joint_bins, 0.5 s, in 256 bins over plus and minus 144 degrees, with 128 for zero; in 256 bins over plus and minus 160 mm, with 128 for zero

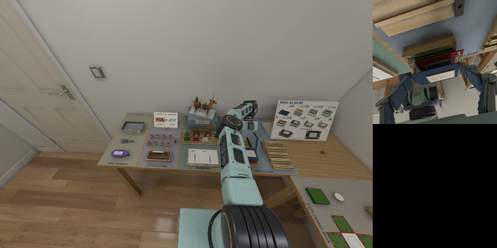R joints 0 95 -75 43 55 109 138, 477 -230 95, -67 2 -74, -2 -100 -1, 119. Torso joints 441. Base. Camera 1 139 780, 71 3 -71, 5 -100 0

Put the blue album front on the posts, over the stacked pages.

128 129 129 127 128 127 129 206 128 128 128 128
